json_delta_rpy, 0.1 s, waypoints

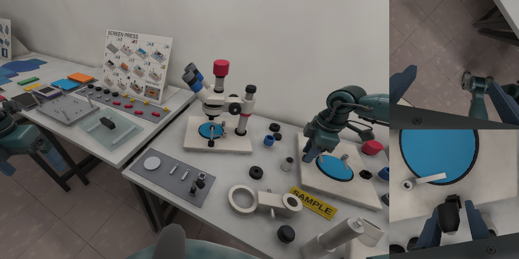R 428 -427 811, 0 0 -100, -87 49 0, 34. L 408 362 887, 0 1 -100, 0 -100 -1, 110. Base. Camera 113 -10 1233, 75 -9 -65, -12 -99 0

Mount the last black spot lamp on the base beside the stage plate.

{"right": {"position": {"x": 0.0, "y": 0.0, "z": 21.0}, "rotation": {"roll": 0.1, "pitch": 0.2, "yaw": -0.8}}, "left": {"position": {"x": 0.2, "y": -0.7, "z": 0.2}, "rotation": {"roll": -0.4, "pitch": -0.3, "yaw": 0.1}}, "base": {"forward": 0.4, "left": 0.0, "turn_left": 0.0}}
